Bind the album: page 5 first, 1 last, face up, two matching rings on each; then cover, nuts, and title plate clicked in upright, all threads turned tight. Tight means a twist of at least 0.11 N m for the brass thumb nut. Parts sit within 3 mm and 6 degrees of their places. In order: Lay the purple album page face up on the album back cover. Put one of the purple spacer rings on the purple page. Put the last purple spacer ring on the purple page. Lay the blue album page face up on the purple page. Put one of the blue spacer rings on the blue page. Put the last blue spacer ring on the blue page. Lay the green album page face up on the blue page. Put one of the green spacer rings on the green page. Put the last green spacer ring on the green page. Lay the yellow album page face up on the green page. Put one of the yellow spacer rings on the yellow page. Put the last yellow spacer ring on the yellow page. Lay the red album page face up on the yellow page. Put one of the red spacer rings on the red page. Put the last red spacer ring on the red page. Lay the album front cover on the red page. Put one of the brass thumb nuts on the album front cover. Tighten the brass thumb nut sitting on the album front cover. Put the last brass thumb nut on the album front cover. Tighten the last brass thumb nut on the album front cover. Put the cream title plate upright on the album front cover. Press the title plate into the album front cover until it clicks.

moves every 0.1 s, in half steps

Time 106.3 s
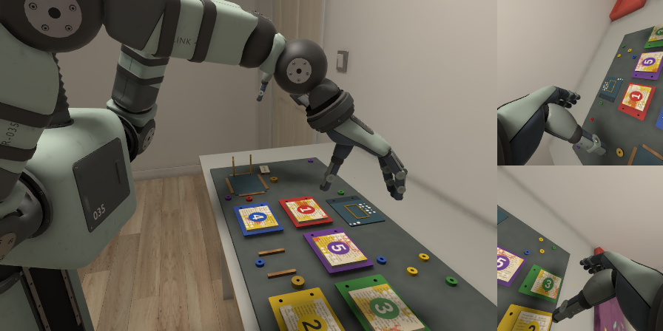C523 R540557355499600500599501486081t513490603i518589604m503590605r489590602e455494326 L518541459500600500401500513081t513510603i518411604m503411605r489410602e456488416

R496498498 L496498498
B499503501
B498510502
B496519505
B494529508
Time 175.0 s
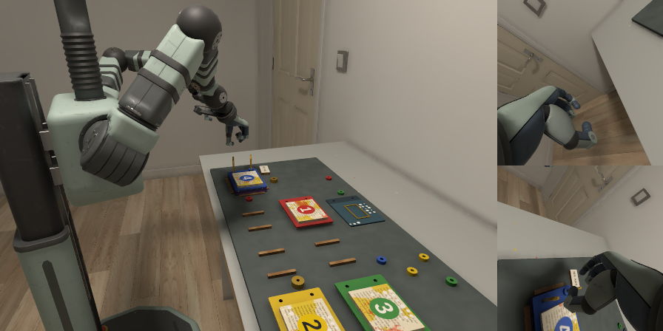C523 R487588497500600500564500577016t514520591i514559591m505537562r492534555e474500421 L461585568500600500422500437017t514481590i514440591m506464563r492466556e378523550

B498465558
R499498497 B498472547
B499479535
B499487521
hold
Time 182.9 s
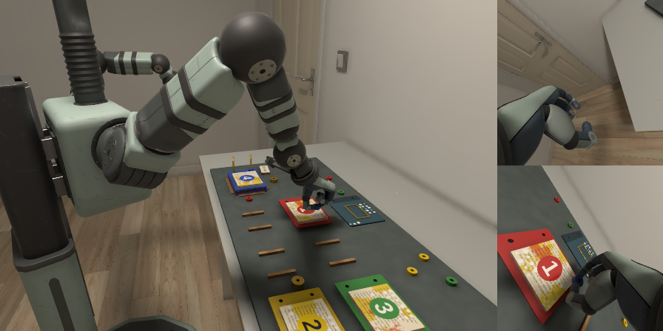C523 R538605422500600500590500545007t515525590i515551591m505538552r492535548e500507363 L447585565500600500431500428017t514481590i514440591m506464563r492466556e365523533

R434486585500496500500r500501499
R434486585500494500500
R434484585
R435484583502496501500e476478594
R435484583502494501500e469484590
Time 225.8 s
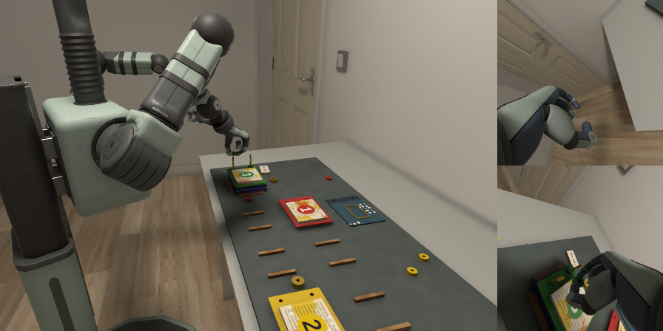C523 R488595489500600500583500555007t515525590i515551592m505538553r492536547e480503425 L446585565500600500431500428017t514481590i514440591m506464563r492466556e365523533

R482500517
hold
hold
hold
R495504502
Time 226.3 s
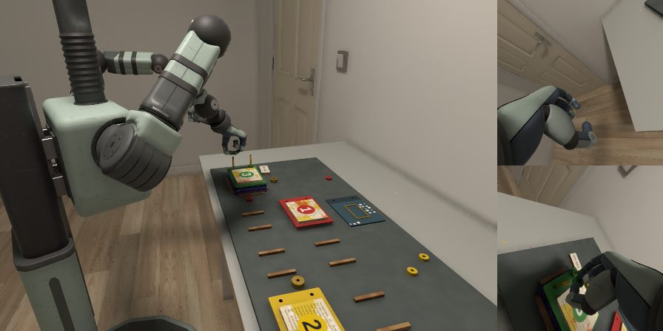C523 R487595491500600500583500555007t515525590i515551592m505538553r492536547e478504427 L447585565500600500431500428017t514481590i514440591m506464563r492466556e365523533

R488508505
R489508503
R496506498
R500506496
hold
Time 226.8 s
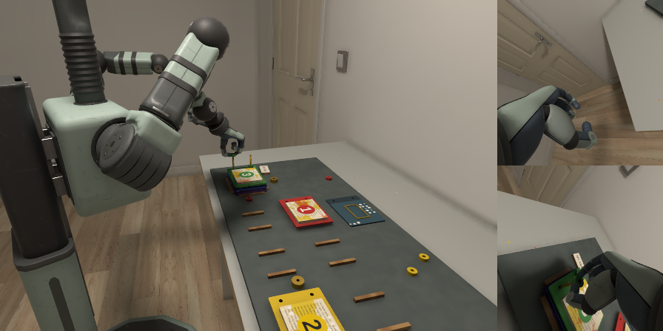C523 R485597492500600500583500555007t515525590i515551592m505538553r492536547e477505429 L446585565500600500431500428017t514481590i514440591m506464563r492466556e365523533

R499502497
R501502498
R498502499
hold
R497500496
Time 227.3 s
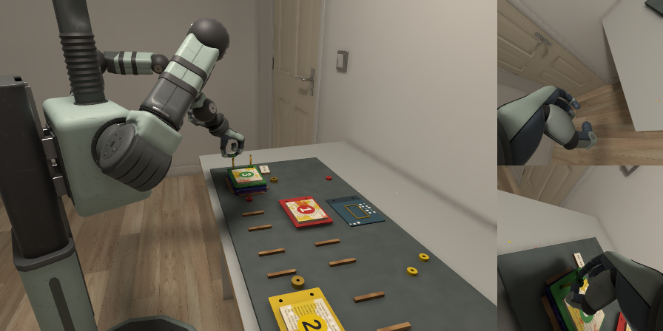C523 R485598492500600500583500555007t515525590i515551592m505538553r492536547e477505429 L446585565500600500431500428017t514481590i514440591m506464563r492466556e365523533

R500502496t500506498i502493495r500501500
hold
hold
hold
R499510497e509512509
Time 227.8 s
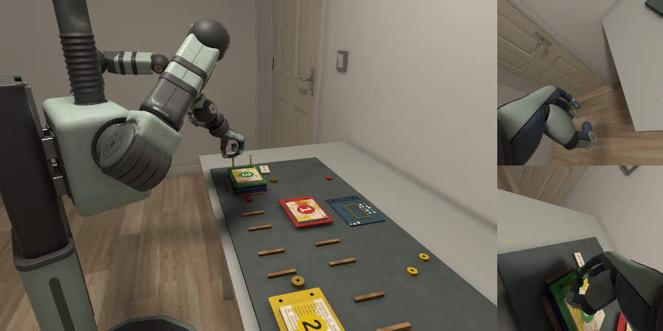C523 R485598492500600500583500555007t515525590i516551591m505538553r492537547e477505429 L446585565500600500431500428017t514481590i514440591m506464563r492466556e365523533

R499524497
R501534498
R501538498
R499532497
R497526496t500504499i500495498
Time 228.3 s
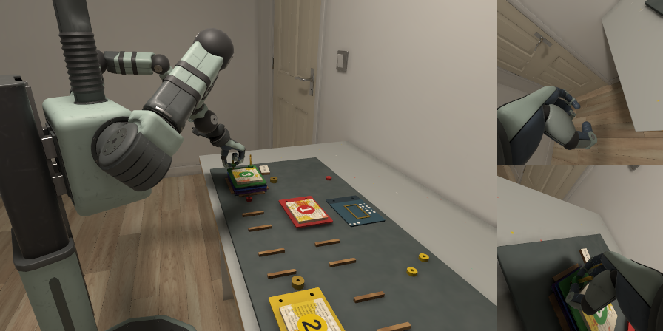C523 R485607492500600500583500555007t515525590i516551591m505538553r492537547e479510433 L446585565500600500431500428017t514481590i514440591m506464563r492466556e365522533

R499516497t500502499i500498499
R499508497t500499500i500501500
hold
Rt500499500i500501500
Rt500498500
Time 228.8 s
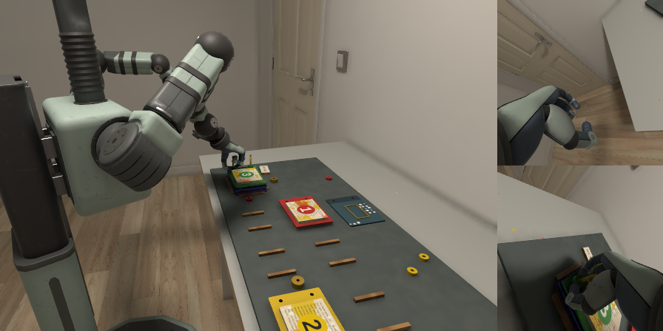C523 R485608492500600500583500555009t514524591i516553591m505538553r492537547e479512434 L446585565500600500431500428017t514481590i514440591m506464563r492466556e365522533

Rt500496500i500503499
Rt499495500i499506500m500499503r500499502
Rt500497500m500499505r500499504
R499496497m500499509r500499504
R500484496t500501500m500500508r500499505
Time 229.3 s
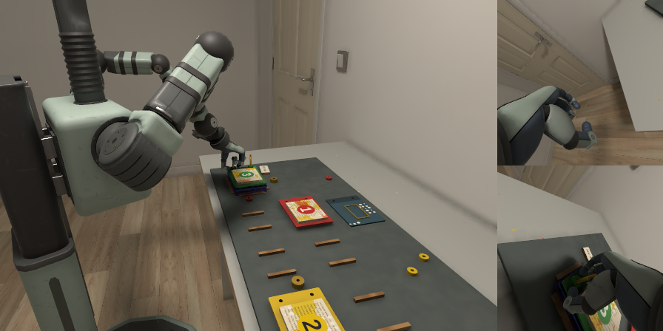C523 R485608492500600500583500555016t514519591i515558591m505536559r492535551e479512434 L446585565500600500431500428017t514481590i514440591m506464563r492466556e365522533

R506470489i499501500m500501507r500499504
R517460473r500499503
R524450461m499500500r500499502
R520438463m500500498
R512432477
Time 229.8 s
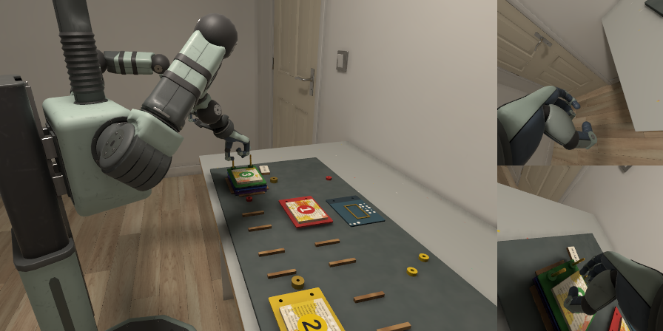C523 R489596485500600500583500555016t514520591i514559591m505537563r492534555e482504425 L447585565500600500431500428017t514481590i514440591m506464563r492466556e365522533

R504440489
R500456496
R501478498
R501492498
hold
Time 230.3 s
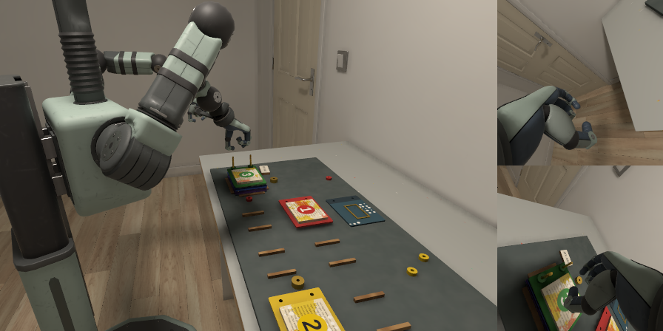C523 R490588485500600500583500555016t514520591i514559591m505537562r492534555e481499419 L446585565500600500431500428017t514481590i514440591m506464563r492466556e365522533

hold
B499502497
B497510486
B493523468
B490535452
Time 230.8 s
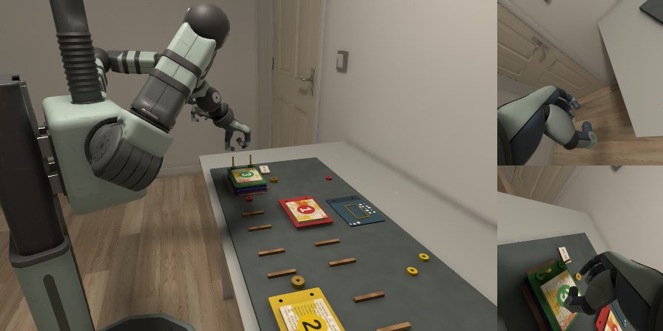C523 R490588482500600500587500550016t514520591i514559591m505537562r492534555e477499418 L451585565500600500427500432017t514481590i514440591m506464563r492466556e366523537

B488541444
B489539447
B491530459
B495515478
hold
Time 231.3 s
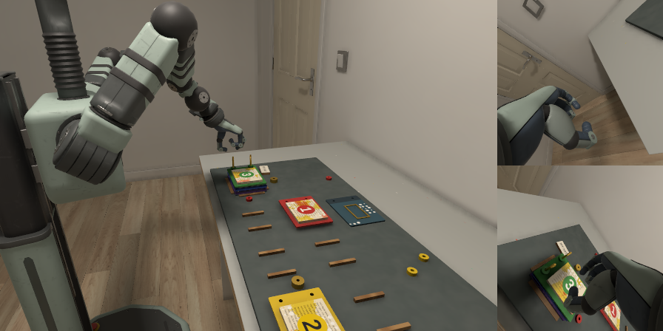C523 R485588480500600500593500537016t514520591i514559591m505537562r492534555e463499417 L458585568500600500418500443017t514481590i514440591m506464563r492466556e373522552

hold
hold
hold
hold
hold
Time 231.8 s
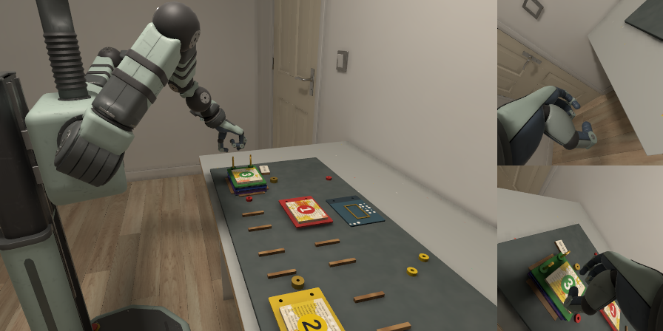C523 R485588480500600500593500537016t514520591i514559591m505537562r492534555e463499417 L459585567500600500418500443017t514481590i514440591m506464563r492466556e372523552

hold
hold
hold
hold
hold
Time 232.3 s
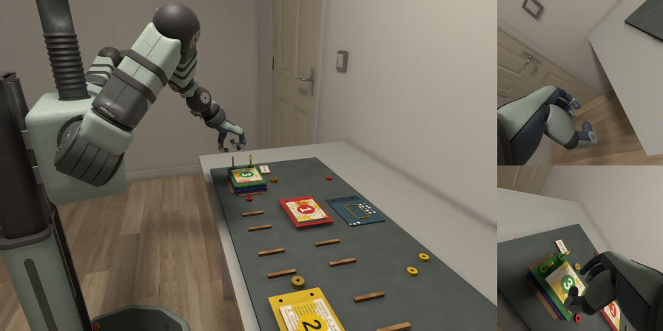C523 R486588479500600500593500537016t514520591i514559591m505537562r492534555e463499417 L459585567500600500418500443017t514481590i514440591m506464563r492466556e372522552

Re516512500
Re529522497
R501498489e533522490
R507496470e525508475
R512494445500502500500e519496456
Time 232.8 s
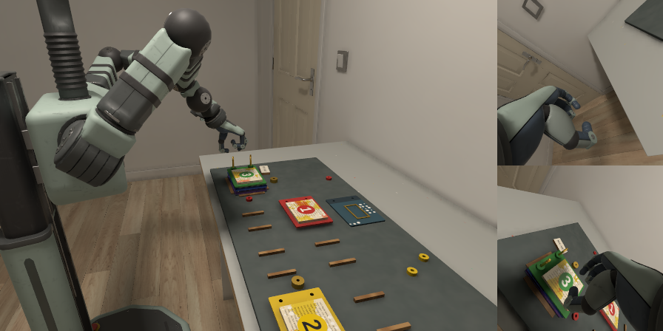C523 R486588476500600500593500537016t514520591i514559591m505537562r492534555e469502414 L459585567500600500418500443017t514481590i514440591m506464563r492466556e372522552

R519498419e521494436
R525504404500504500500e524498422
R527510396500504500500e526502414
R526512393500504500500e523508408
R526510393500504500500e519512401
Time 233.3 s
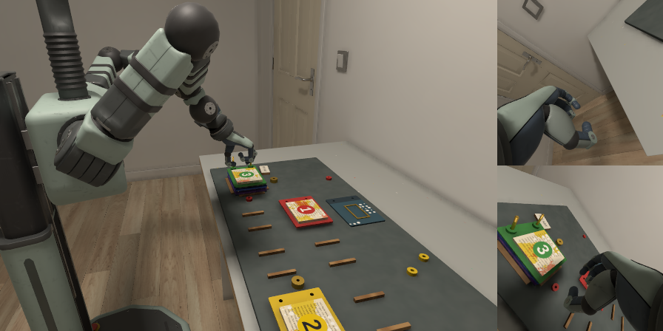C523 R493590451500600500594500534016t514520591i514559591m505537562r492534555e475501393 L459585567500600500418500443017t514481590i514440591m506464563r492466556e372522552

R526510393501504498500e514520394
R526510393e510528389
R528510394500504500500e502536383
R528508394e493548378
R526510393498504499500e485562373
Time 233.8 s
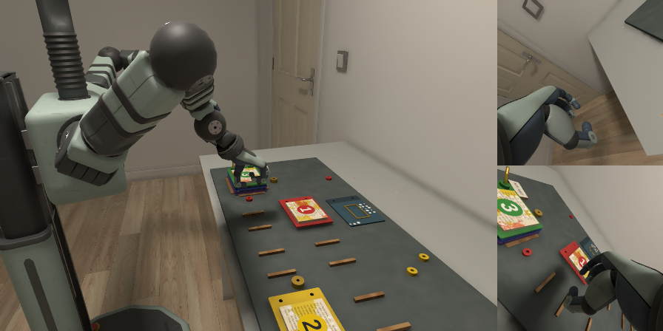C523 R500592424500600500595500532016t514520591i514559591m505537562r492534555e476509362 L459585567500600500418500443017t514481590i514440591m506464563r492466556e372522552

R526510393498504499500
R526510393500504500500
R528510394500504500500
R525510404500504500500e455622403
R517508432
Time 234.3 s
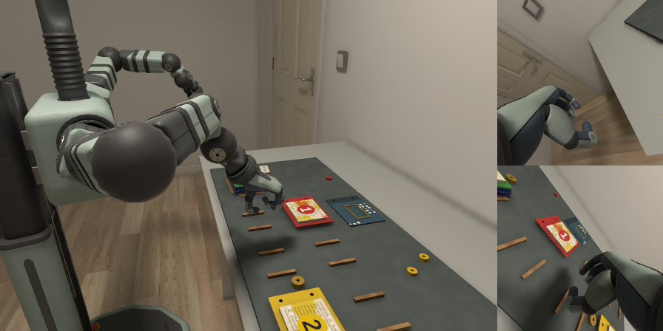C523 R507595398500600501596500528016t514520591i514559591m505537562r492534555e466535331 L459585566500600500418500443017t514481590i514440591m506464563r492466556e372523552

R508506456
R507502470
R506500472499502497500
R505500471
R506502472
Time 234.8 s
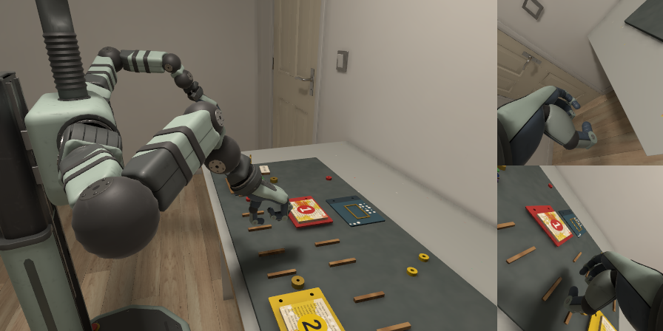C523 R509596390501600500596499528016t514520591i514559591m505537562r492534555e461549325 L459585567500600500418500443017t514481590i514440591m506464563r492466556e372522552

R509504466502502501500e480534487 Le503500499
R513506448e464540478
R517508423500504500500e445544472
R520508404e436542475
R524508401498504499500e443530480
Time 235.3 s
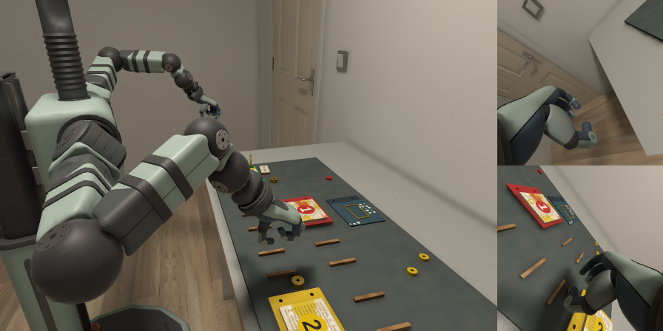C523 R513598373501600501597499526016t514520591i514559591m505537562r492534555e450560320 L459585567500600500418500443017t514481590i514440591m506464563r492466556e372523552

R526510398e443516483
R527510396501504498500e449500486
R525512400e458500489
R522512405498502499500
R520514422498502499500
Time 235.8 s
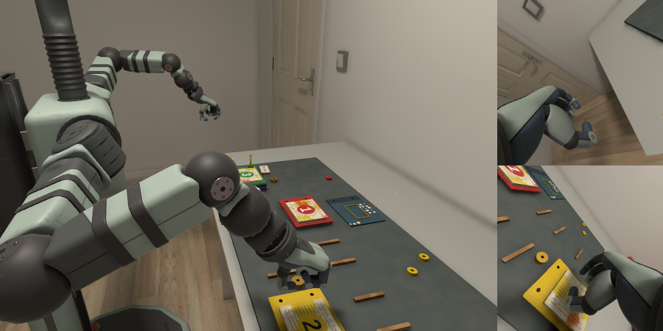C523 R520601347501600501597499523016t514520591i514559591m505537562r492534555e438562316 L459585566500600500418500443017t514481590i514440591m506464563r492466556e372523552

R513520443
R506518467
R500508487
hold
hold
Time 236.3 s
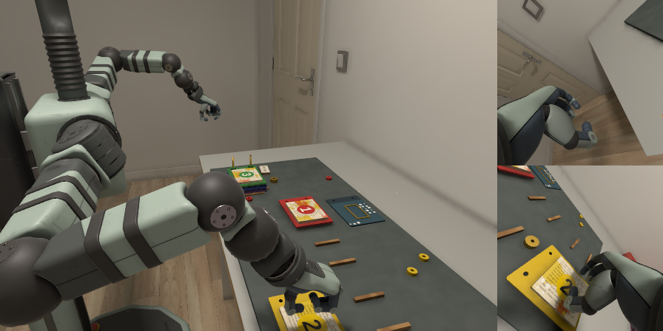C523 R521604341501600500597499523016t514520591i514559591m505537562r492534555e436563316 L459585567500600500418500443017t514481590i514440591m506464563r492466556e373523552

hold
hold
R499498502
R498498504
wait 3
Rt500499501i500501502m500499501
Rt500495507i500507509m499500510
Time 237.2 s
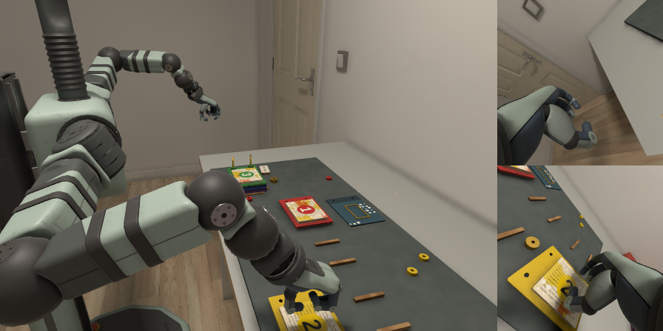C523 R521604342501600500597499522016t514520591i514560592m505537562r492534555e436563316 L459585566500600500418500443017t514481590i514440591m506464563r492466556e373523552

Rt500484513i501518513m499511529
Rt501475511i504525510m499537539
Rt500477506i505518504m501549531
Rt498484500i503509500
Rt498493499i503504499m501523502
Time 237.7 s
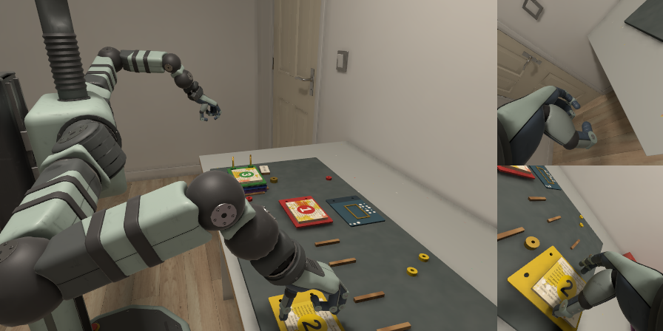C523 R521604342501600500597499522079t514492604i518586605m505581606r492534555e436563316 L459585566500600500418500443017t514481590i514440591m506464563r492466556e373523552

hold
hold
hold
R497512501
R497524501
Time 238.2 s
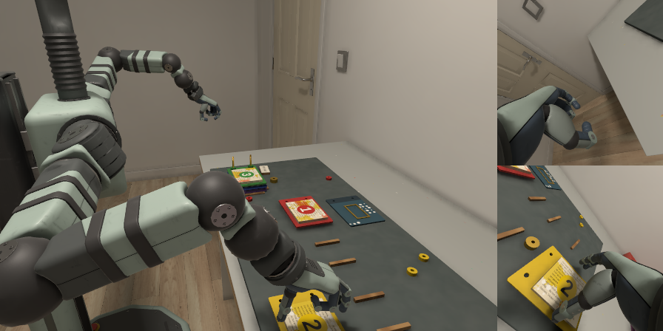C523 R521605342501600500597499522081t512489603i520589604m505590606r492534555e436563316 L459585567500600500418500443017t514481590i514440591m506464563r492466556e373523552

R498528499
R498524499t500502501i500495501m500498500
R498516499t500505501i500491501m500495500
R497508501
Rt500505501i500499500m500496500
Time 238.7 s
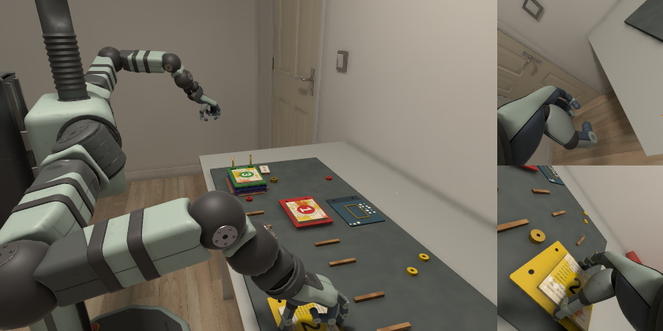C523 R521611342501600500597499523080t512492604i520582605m505586605r492534555e435564316 L459585566500600500418500443017t514481590i514440591m506464563r492466556e373523552

R498500499t501500500m500496499
Rm500496500
R500500500t500499500m500499500
Rt499507502i500495501m500498500
Rt499515503i500491501m500494500r500500498
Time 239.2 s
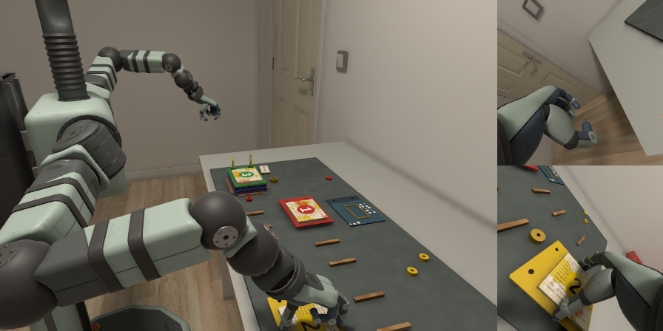C523 R522611342500600500597500522079t513492604i520583605m505583605r492534555e435564316 L459585567500600500418500443017t514481590i514440591m506464563r492466556e373523552

Rt500520503i499489501m500490500
Rt501519503i499489501r500500497
R497498501t502520503i499488501m500488500
R495488509r500500498
R493476521m500489500r500500498
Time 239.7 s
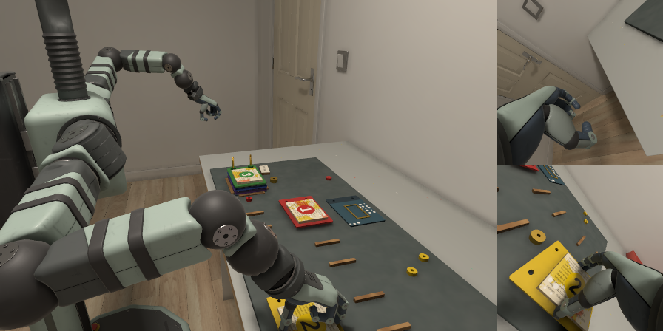C523 R521610342500600500597500522075t513493604i520581605m505581605r492534552e435564316 L459585566500600500418500443017t514481590i514440591m506464563r492466556e373523552

R490466547
R485462569r500500498
R480468591
R477476606r500500498
R477482613
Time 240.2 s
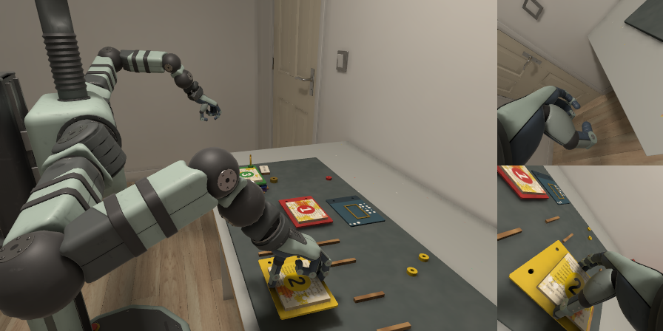C523 R518603361501600500597499522075t513493604i520581605m505581605r492534549e442561317 L459585567500600500418500443017t514481590i514440591m506464563r492466556e373523552

R477484613
R476486612r500501499
R476484612
R476484612
R476484612502498501500
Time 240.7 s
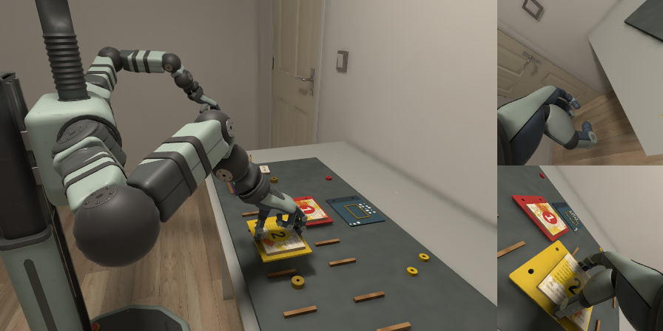C523 R512599390501600500597499523075t513493604i520581605m505581605r492535548e463550327 L459585567500600500418500443017t514481590i514440591m506464563r492466556e373523552

R476486612r500501499e592420591
R476486612e581400606
R477482610e564388621
R474484611e546392634
R474484611e525394643
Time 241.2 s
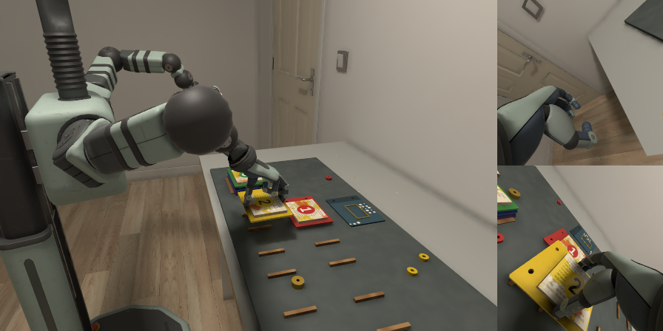C523 R507596419501600500597499523075t513493604i520581605m505581605r492536547e482525354 L459585567500600500418500443017t514481590i514440591m506464563r492466556e372523552

R476484612e503400645
R477484610e484412646
R475484609500500500500e480442637
R475484609
R477486610
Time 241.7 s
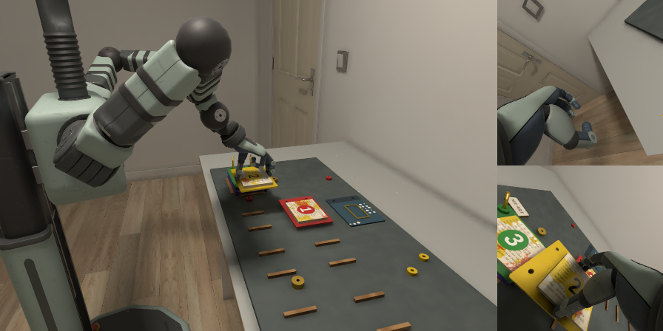C523 R501592449501600500597499523075t513493604i520581605m505581605r492536547e480506390 L459585567500600500418500443017t514481590i514440591m506464563r492466556e372523552

R478486604t499520503r500501500
R480488596
R482494575
R487498552
R493500526
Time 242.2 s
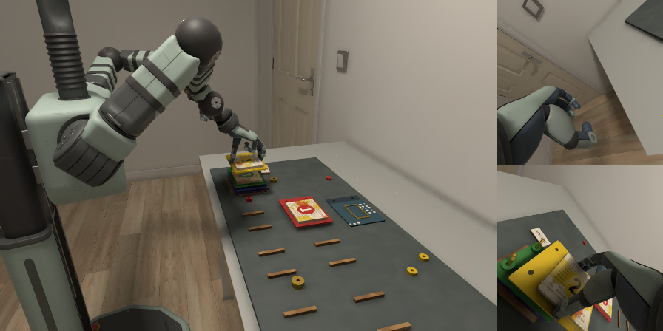C523 R496590471501600500597499523075t512493604i520580605m505581605r492536547e474506411 L459585567500600500418500443017t514481590i514440591m506464563r492466556e372522552

hold
hold
hold
Rt501520503
hold
R500498496
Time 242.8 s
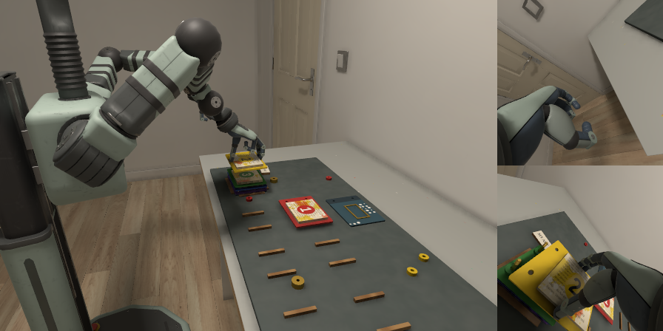C523 R496590473501600500597499523075t512493604i520580605m505581605r492536547e474506413 L459585567500600500418500443017t514481590i514440591m506464563r492466556e372522552

R501498494
hold
hold
hold
R498504512500502500500
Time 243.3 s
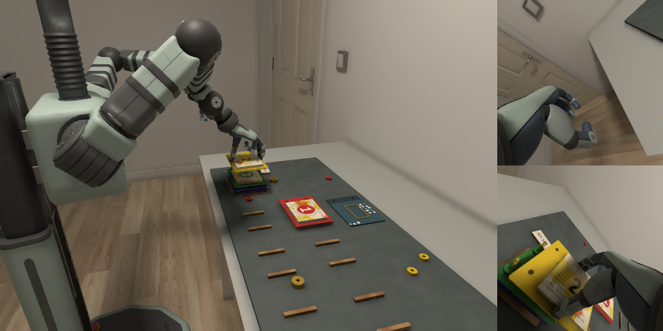C523 R496590472501600500597499523075t512493604i520580605m505581605r492536547e474506412 L459585567500600500418500443017t514481590i514440591m506464563r492466556e372522552

R498508529498502499500e481502540
R496510532498502499500e479502543
R497508523
R497508510
R500502500
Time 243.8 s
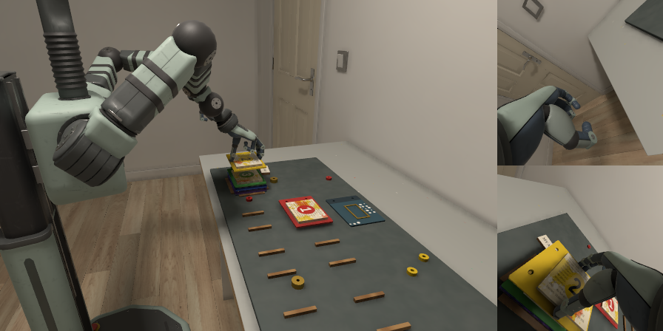C523 R496593479502600499598499522075t512493604i520580605m505581605r492537547e471507420 L459585567500600500418500443017t514481590i514440591m506464563r492466556e372522552

hold
Rt502519503m499490500
hold
R498500499
R501500498
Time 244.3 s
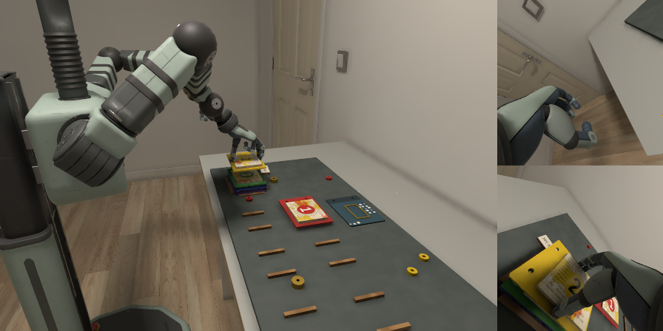C523 R496593479502600499598499522075t514493604i520580605m505580605r492537547e471507420 L459585567500600500418500443017t514481590i514440591m506464563r492466556e372522552

R501502498
R501504498t499519503m500491500
R499504497
R500504496
R497504496
